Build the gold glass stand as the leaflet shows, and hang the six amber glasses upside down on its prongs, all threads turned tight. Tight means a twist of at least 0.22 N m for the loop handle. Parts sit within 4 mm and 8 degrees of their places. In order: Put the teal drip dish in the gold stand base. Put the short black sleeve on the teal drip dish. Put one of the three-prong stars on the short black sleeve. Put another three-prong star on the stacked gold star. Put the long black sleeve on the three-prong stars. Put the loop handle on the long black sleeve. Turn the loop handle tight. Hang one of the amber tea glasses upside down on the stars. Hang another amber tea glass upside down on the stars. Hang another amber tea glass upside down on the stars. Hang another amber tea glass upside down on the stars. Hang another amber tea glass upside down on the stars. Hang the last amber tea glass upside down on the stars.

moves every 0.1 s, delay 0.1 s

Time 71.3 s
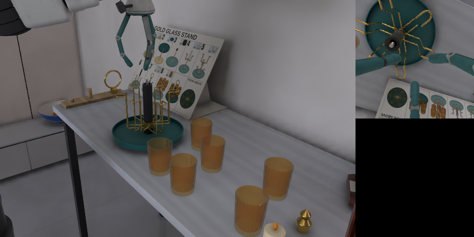C524 R471560497499600502451498587050t500469700i527516700m473516700e517486416

R462493574501496500500e467487575
R462496575501496499500e463491572
R462498575501496499500e459497570
R462500575501496499500e454501569
R462503574501496500500e451505565
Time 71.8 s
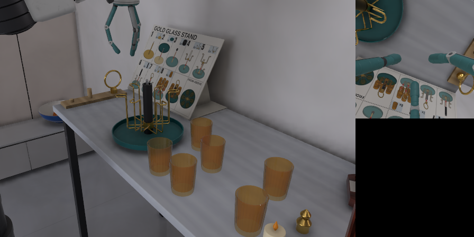C524 R457558528499600501446499584050t500469700i527516700m473516700e503480448

R463511572501495500500e448511562
R464521570501495500500
R466535565500495500500
R469543561501496499500
R472547554501497499500
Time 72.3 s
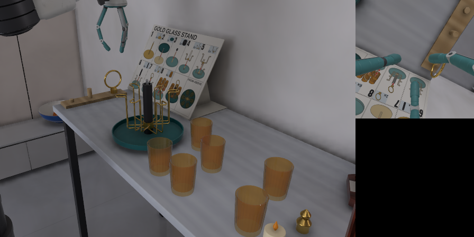C524 R443564557499600500441500581050t500469700i527516700m473516700e482485474

R476546546501497499500e446535536
R482537536e454528526
R487527525501498500500
R492515514
R496507506
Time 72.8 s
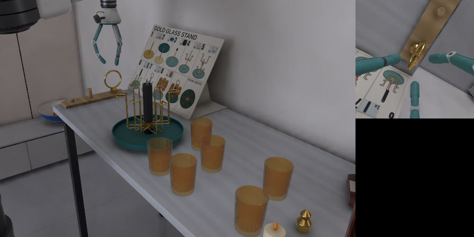C524 R434581576499600499437500578050t500469700i527516700m473516700e460498489

hold
hold
hold
R500507494500501499500
R501515490500503499500
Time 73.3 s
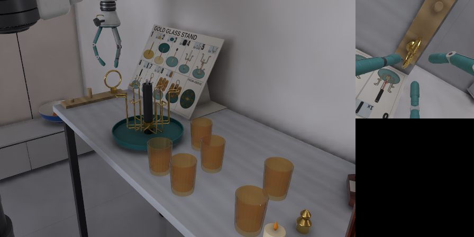C524 R433582577499600500437500578050t500469700i527516700m473516700e460499489

R501528490
R500536493
R499542496
R499543498e494524503
R499542499
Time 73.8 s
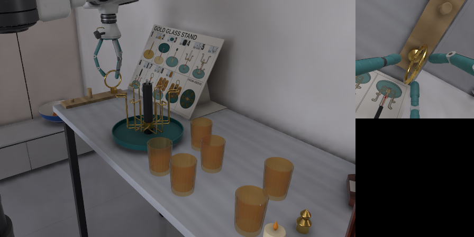C524 R434595575500600500439500579050t500469700i527516700m473516700e462504488

R499540499
R498533499
R499524499
R499513499
hold
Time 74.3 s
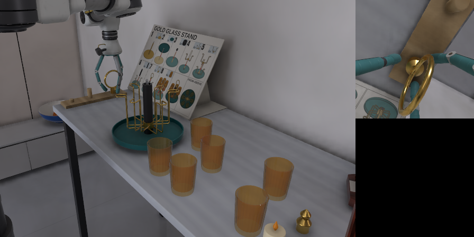C524 R434609575500600500439500579050t500469700i527516700m473516700e460512489

hold
hold
Rt500504500i498498500m503498500
Rt500506500i496497500m505497500
Rt500506500i496497500
Rt500506500i496498500m505497500
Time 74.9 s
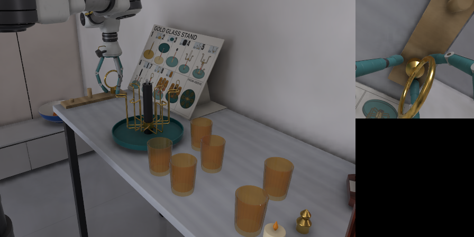C524 R434610575500600500439500579041t500473700i524514699m477513700e460513489

Rt500506500i496498500m505497500
Rt500506500i496498500m505497500
Rt500506500i496498500m505497500
Rt500506500i496498500m505497500
Rt500506499i496498500m505497500
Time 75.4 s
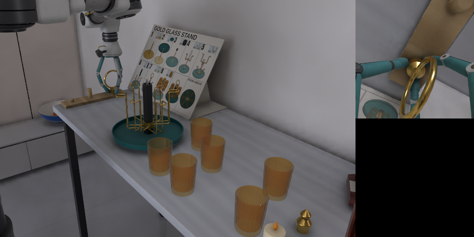C524 R434610575500600500439500579025t500483700i518511700m484509700e460513489

Rt500503499i499499500m502499499
Rt500512495i486492495m514492494
Rt500522491i474485489m526485488
Rt500529488i465480483m535480483
Rt500527489
Rt500525490i466479483
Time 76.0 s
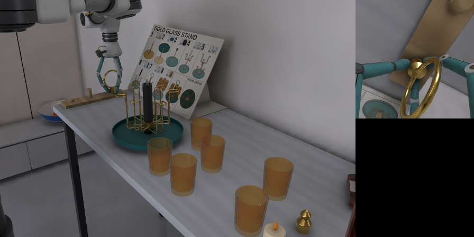C524 R434610575500600500439500579020t500486698i517511699m486508699e460513489

hold
hold
R499490499
R500480498
R504468490e517478493
R509462478m534482483
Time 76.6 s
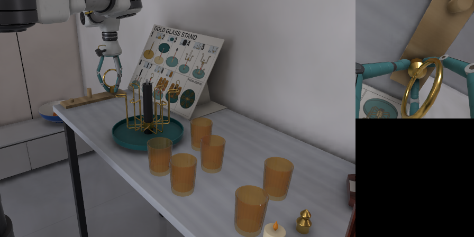C524 R434609575500600500439500579020t500486698i517511699m486508699e460512489

R517461461500501500500
R525462445
R530464435
R532464430e564471449
R532465430e557472447
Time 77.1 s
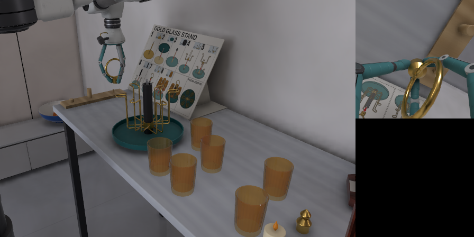C524 R441594560500600501440500580020t500486698i517511699m486508699e480500478

R532465430m535483483
R532465430499501500500
R532465430
R532465429
R532465430e537488430
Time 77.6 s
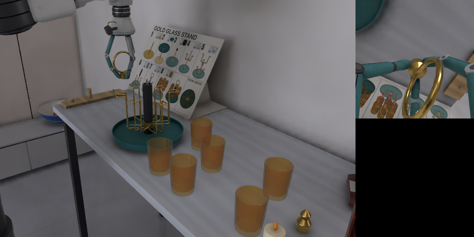C524 R455581532500600501440499580020t500487698i517510699m486509699e502490454

R532465430e532489428
R532465430e528492425
R531465430499501500500e524498423
R531466431e520503421
R529470436t500524491
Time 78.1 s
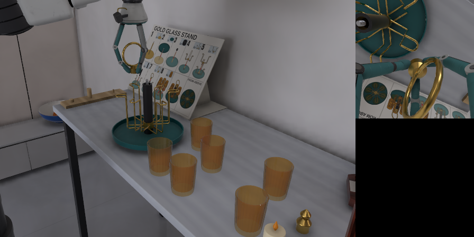C524 R468567503500600501441499581020t500487698i517510699m486509699e515486424

R525478444
R517493461
R509506478
R503510491
R500506498499500500500i464480482
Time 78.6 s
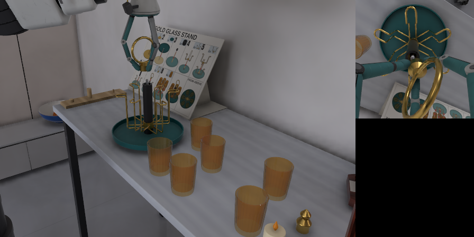C524 R477561483500600501441499581020t500486698i517510699m486509699e519490401

R498501500
hold
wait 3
R499499499
R500501499501499500500t500523492m535483483
R501503499502498501500
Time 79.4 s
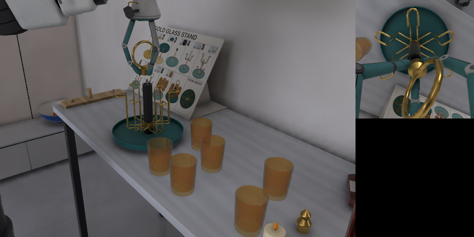C524 R477563482500600500441500581020t500487698i517511699m486509699e519491401

R501504498502497501500
R501505498502497501500
R501506498502498501500
R500506499502498501500
R500506499
